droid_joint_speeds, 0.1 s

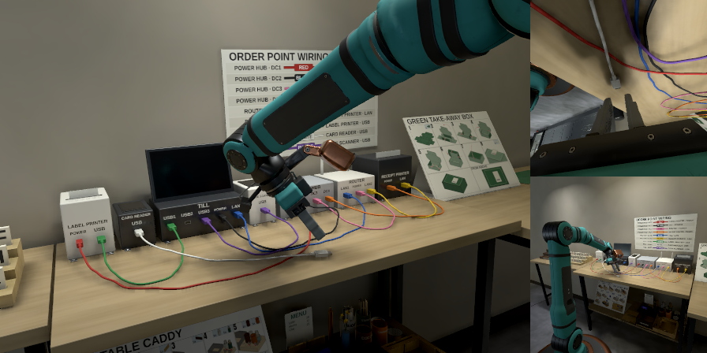R joints -17 5 109 -30 85 128, 623 55 56, -13 -56 -82, 97 -22 0, 23. Camera -97 413 330, 93 -32 -19, -34 -94 -5

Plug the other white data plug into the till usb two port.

[0.02, 0.01, 0.10, 0.04, -0.16, 0.06, 0.79]
